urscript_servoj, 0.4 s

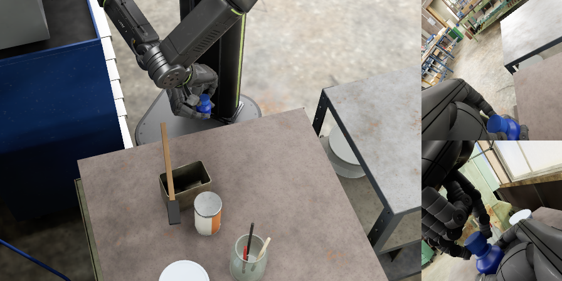R joints 28 -3 -69 63 5 -1 100, 439 258 308, -15 95 -27, 99 16 0, 12, tips 13 21 104, 14 53 105, 5 39 52, -9 36 47, -19 35 42. L joints 101 27 -142 84 -56 81 18, 438 250 350, -1 1 -100, 94 -34 -1, 10, tips 12 -23 104, 13 -54 105, 5 -37 54, -8 -34 48, -18 -34 43. Torso joints 930. Camera 1146 614 1349, -50 -25 -83, -45 89 1
servoj([0.4885, -0.0563, -1.2045, 1.1034, 0.0918, -0.0128, 1.7500]) # right
rq_move(217) # right
set_thumb([0.013, 0.021, 0.104]) # right
set_index([0.014, 0.053, 0.105]) # right
set_middle([0.005, 0.039, 0.052]) # right
set_ring([-0.009, 0.036, 0.047]) # right
set_little([-0.019, 0.035, 0.042]) # right
servoj([1.7542, 0.4752, -2.4763, 1.4666, -0.9785, 1.4077, 0.3065]) # left
rq_move(224) # left
set_thumb([0.012, -0.023, 0.104]) # left
set_index([0.013, -0.054, 0.105]) # left
set_middle([0.005, -0.037, 0.054]) # left
set_ring([-0.008, -0.034, 0.048]) # left
set_little([-0.018, -0.034, 0.043]) # left
set_torso([0.930])

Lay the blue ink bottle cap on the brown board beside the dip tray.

servoj([0.4866, -0.0566, -1.2026, 1.1034, 0.0907, -0.0113, 1.7489]) # right
rq_move(254) # right
set_thumb([0.013, 0.037, 0.100]) # right
set_index([0.015, 0.044, 0.102]) # right
set_middle([0.005, 0.038, 0.053]) # right
set_little([-0.018, 0.035, 0.042]) # right
servoj([1.7286, 0.6204, -2.4413, 1.4030, -0.7160, 1.3042, 0.6835]) # left
rq_move(255) # left
set_thumb([0.014, -0.036, 0.101]) # left
set_index([0.014, -0.042, 0.102]) # left
set_middle([0.005, -0.038, 0.052]) # left
set_ring([-0.009, -0.035, 0.047]) # left
set_little([-0.018, -0.035, 0.043]) # left
